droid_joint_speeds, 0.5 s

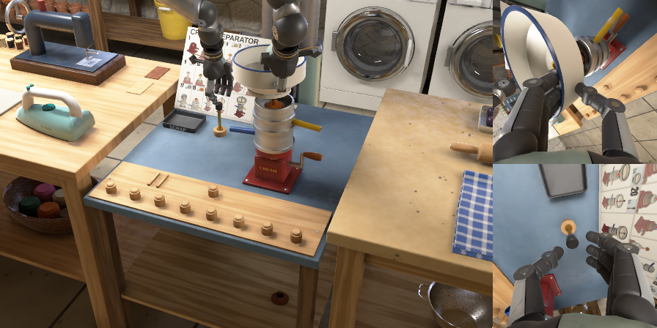R joints 81 25 -126 124 -58 -20 9, 268 -120 145, -14 1 -99, -99 9 14, 35, tips 0 -27 145, 23 26 147, 0 26 146, -23 26 147. L joints 106 24 -126 76 -73 56 -13, 510 162 362, -50 -29 -82, 70 42 -57, 0, tips 0 9 142, 23 -11 146, 0 -7 147, -23 -11 146. Torso joints 867. Base. Camera 1735 573 1010, -76 -31 -58, -37 93 -1

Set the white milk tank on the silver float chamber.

[0.00, 0.00, 0.00, 0.00, 0.00, 0.00, 0.00, 0.71, 0.000, 0.000, 0.000, 0.000, 0.000, 0.000, 0.000, 0.000, 0.000, 0.000, 0.000, 0.000, -0.01, -0.09, -0.04, -0.12, -0.01, 0.07, -0.05, 1.00, 0.000, 0.000, 0.000, 0.000, 0.000, 0.000, 0.000, 0.000, 0.000, 0.000, 0.000, 0.000, 0.000, 0.000, 0.000, 0.000]
